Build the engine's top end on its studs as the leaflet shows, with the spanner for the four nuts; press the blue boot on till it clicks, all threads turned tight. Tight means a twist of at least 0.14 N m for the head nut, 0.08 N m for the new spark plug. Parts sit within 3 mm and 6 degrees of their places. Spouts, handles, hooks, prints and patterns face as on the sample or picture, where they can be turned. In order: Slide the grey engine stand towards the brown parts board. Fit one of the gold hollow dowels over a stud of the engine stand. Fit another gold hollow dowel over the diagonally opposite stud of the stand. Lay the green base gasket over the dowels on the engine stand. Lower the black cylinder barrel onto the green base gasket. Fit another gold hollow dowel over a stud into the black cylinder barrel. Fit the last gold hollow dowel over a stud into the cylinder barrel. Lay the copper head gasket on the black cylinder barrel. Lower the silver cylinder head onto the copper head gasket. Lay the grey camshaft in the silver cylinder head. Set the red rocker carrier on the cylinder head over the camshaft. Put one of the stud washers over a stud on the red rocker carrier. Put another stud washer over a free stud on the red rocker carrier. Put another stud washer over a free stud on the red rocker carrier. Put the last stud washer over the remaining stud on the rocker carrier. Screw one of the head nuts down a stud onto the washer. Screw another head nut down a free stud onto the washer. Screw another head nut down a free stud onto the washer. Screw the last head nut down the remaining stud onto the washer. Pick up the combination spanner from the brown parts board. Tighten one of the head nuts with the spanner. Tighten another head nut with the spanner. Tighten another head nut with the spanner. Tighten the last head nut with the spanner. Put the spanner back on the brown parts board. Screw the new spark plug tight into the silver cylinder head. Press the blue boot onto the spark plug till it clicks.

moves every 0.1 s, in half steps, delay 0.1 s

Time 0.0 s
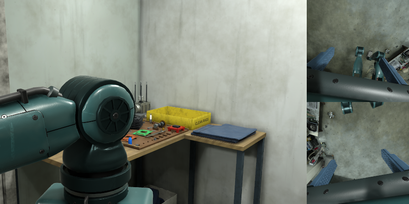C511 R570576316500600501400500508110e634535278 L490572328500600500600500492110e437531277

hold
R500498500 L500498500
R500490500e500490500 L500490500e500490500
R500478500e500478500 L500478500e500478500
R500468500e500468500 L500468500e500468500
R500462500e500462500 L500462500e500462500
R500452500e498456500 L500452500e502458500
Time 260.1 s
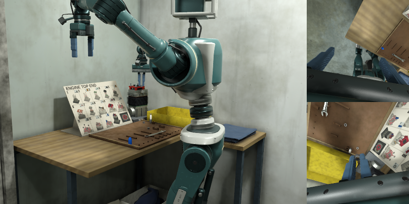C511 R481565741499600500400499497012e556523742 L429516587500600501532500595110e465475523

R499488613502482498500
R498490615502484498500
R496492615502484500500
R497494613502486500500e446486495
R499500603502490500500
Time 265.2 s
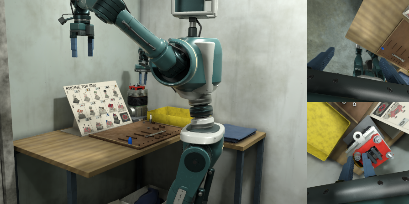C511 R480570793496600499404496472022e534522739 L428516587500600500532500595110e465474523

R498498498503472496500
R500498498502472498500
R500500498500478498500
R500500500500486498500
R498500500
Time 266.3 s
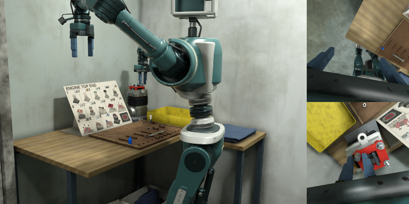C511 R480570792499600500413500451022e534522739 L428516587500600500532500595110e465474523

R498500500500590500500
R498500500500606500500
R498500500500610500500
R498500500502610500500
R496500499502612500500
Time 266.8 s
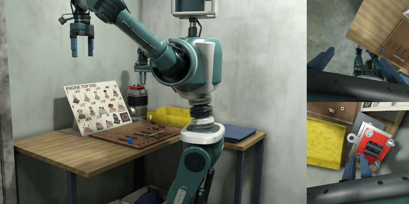C511 R481570792500600500403500526012e534522739 L429516587500600500532500595110e465474523

R496500499500612500500
R496500499500612502500
R496500499502610500500
R496500499502610500500
R494500501502610502500
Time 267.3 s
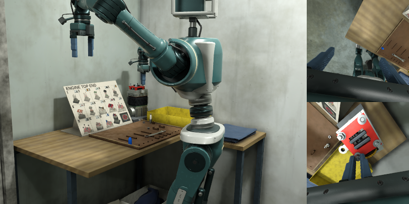C511 R481570792500600500482500598012e534523739 L429516587500600500532500595110e465474523

R494500501502612502500
R494500501502612500500
R495500503502612500500
R495500503502610502500
R495500503502610500500
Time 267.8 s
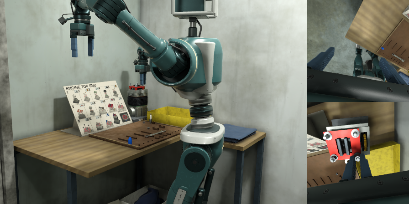C511 R481570792500600499576500565012e534523739 L429516587500600501532500595110e465474523

R495500503502610500500
R495500503504612501500
R497500504504612501500
R497500504502612500500
R497500504502612500500
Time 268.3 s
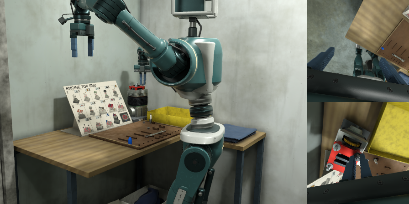C511 R481570791500600500598500479012e534524739 L429516587500600500532500595110e465474523

R497500504502612500500
R499500504502610500500
R499500504502612500500
R500500502500612500500
R500500502500608500500
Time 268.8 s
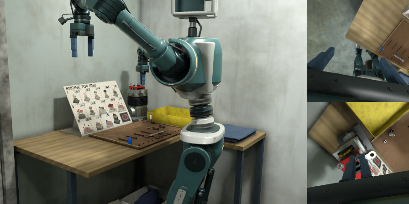C511 R480570792499600500522500402012e533524739 L428516587500600500532500595110e465474523

R500500502500592500500
R500500502500572500500
R500500500500542500500
hold
hold
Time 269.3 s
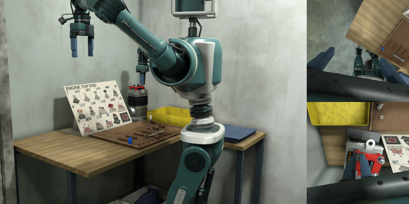C511 R480570792499600500459500409012e533525739 L429516587500600500532500595110e465474523

hold
R500500500500494500512
R500500500500482500500
R500500500500446500500
R500500500500410500500
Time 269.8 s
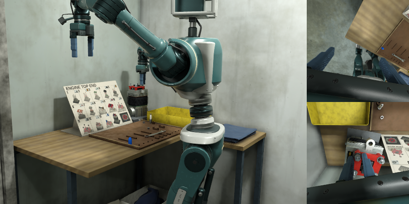C511 R480570792499600500465500407024e533525739 L428516587500600500532500595110e465474523

R500500500500394500500
R500500500500390500500
R502498500502390500500
R502498500502390500500
R500500500500388500500
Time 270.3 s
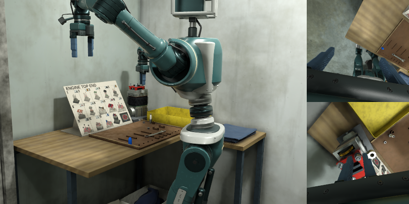C511 R480570792499600500554501416024e534524739 L428516587500600500532500595110e465474523

R498500500500388500500
R498500500500390500500
R500500500500390500500
R500500500500390500500
R500500500500390500500
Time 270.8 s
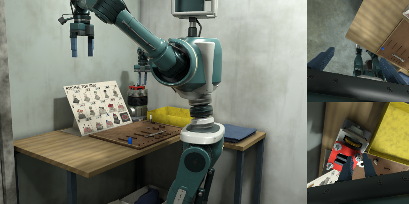C511 R480570792499600500600501503024e534524739 L428516587500600500532500595110e465474523

R500500500500390500500
R500500500500388500500
R502500500500388500500
R502500500500390500500
R500500500500390500500
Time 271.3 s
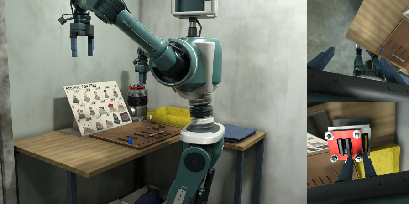C511 R481570792499600500540500592024e534523739 L428516587500600500532500595110e465474523

R500500500500390500500
R500500500500388500500
R500500500500390500500
R500500500500390500500
R500500500500390500500
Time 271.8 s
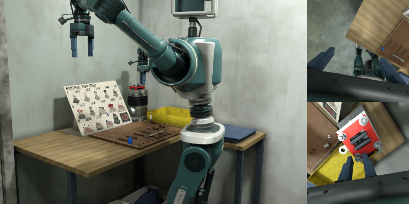C511 R480570792499600500443499582024e535523739 L428516587500600500532500595110e465474523

R500500500500388500500
R500500500500392500500
R500500500500408500500
R500500500500428500500
R500500500500458500500
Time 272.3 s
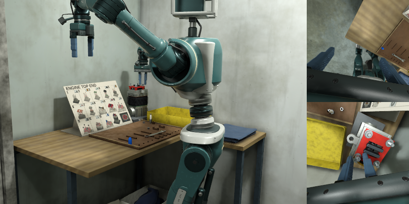C511 R480570792499600500400499503024e535522739 L428516587500600500532500595110e465474523

hold
hold
hold
R500500500500506500476
R500500500500518500500
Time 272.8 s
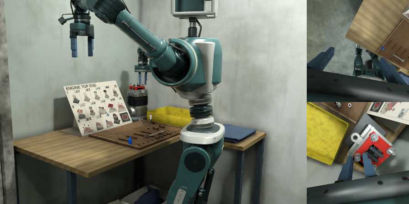C511 R481570792499600500400499491024e535522739 L428516587500600500532500595110e465474523

R500500500500554500500
R498500500500590500500
R498500500500606500500
R498500500500610500500
R498500500500612500500
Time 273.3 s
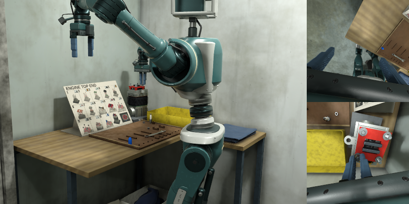C511 R481570792499600500412499547012e535522739 L429516587500600500532500595110e465474523

R498500500500610500500
R498500500500610500500
R498500500500610500500
R498500500500610500500
R498500500500612500500
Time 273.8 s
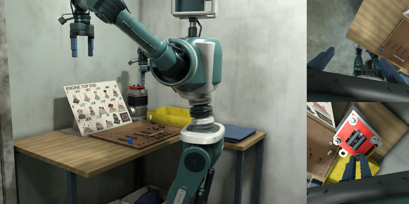C511 R481570792500600500504500600012e534523739 L429516587500600500532500595110e465474523

R498500500500612500500
R498500500500610500500
R498500500500610500500
R498500500500610500500
R498500500502610500500
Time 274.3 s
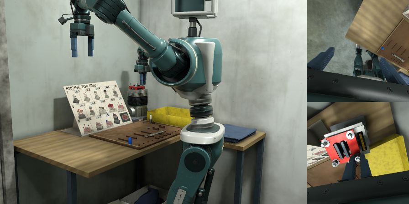C511 R481570792499600500582501557012e534523739 L429516587500600500532500595110e465474523

R498500500502610500500
R498500500500612500500
R498500500500612500500
R498500500500610500500
R498500500500610500500
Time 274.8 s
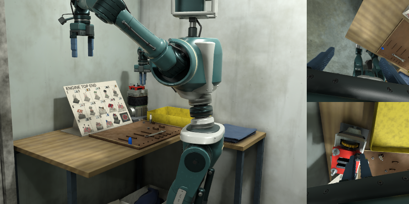C511 R481570792499600500586501449012e534524739 L429516587500600500532500595110e465474523

R498500500500610500500
R498500500500610500500
R500500500500610500500
R500500500500608500500
R498500500500594500500
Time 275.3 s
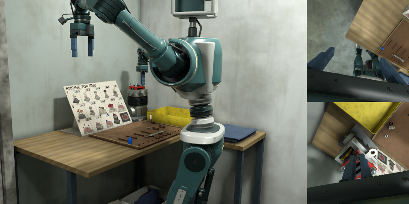C511 R481570792499600500502500400012e534525739 L429516587500600500532500595110e465474523

R498500500500572500500
R498500500500540500500
hold
hold
R500500500500494500512
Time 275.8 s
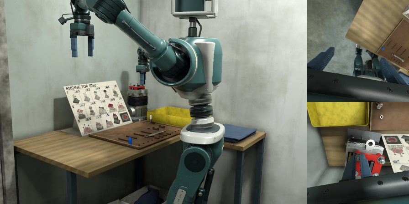C511 R481570792499600500459500409012e534525739 L429516587500600500532500595110e465474523

R500500500500482500500
R500500500500446500500
R500498500500410500500
R502498500500392500500
R502500500500388500500
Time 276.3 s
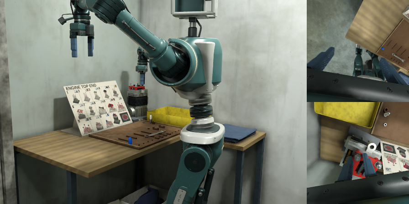C511 R480570792499600500506500400024e534525739 L428516587500600500532500595110e465474523

R500502500500388500500
R498500500500390500500
R500500500500390500500
R500500500500388500500
R500500502500388500500
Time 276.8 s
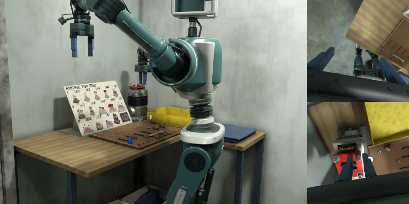C511 R481570792499600500589501454024e534524739 L428516587500600500532500595110e465474523

R500500502500390500500
R500500500500390500500
R500500500500388500500
R500498500500388502500
R500500500500390502500
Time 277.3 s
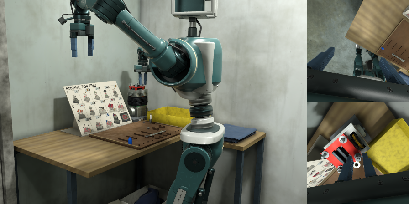C511 R480570792499600500585500552024e534523739 L428516587500600500532500595110e465474523

R500500500500390500500
R500500500500388500500
R500500500500388500500
R500500500500390500500
R500500500500390500500
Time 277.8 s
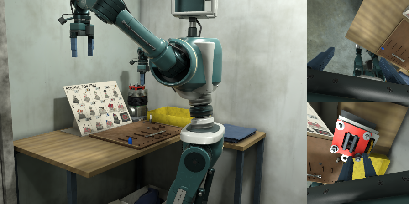C511 R480570792499600500509500600024e534523739 L428516587500600500532500595110e465474523

R500500500500388500500
R500500500500388500500
R500500500500390500500
R500500500500390500500
R500500500500392500500
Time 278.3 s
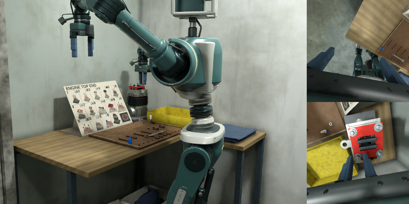C511 R480570792499600500420499560024e534522739 L428516587500600500532500595110e465474523

R500500500500406500500
R500500500500428500500
R500500500500460500500
R500500500500486500500
hold
